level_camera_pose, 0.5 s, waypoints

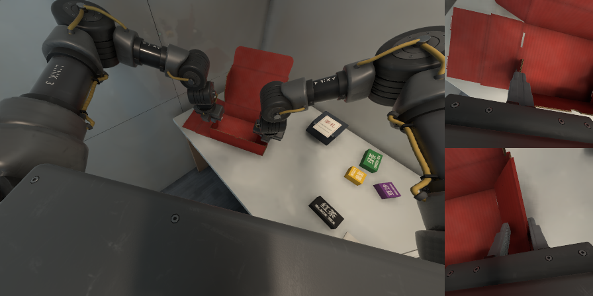R 196 538 387, 20 90 39, 92 -3 -40, 33. L -39 516 460, 14 94 30, 92 -1 -40, 0. Base. Camera 605, 0 86 51, 100 0 0
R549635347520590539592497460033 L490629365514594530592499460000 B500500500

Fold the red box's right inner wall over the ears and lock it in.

R549636347522590538592494460022 L490630365514594530592499460000
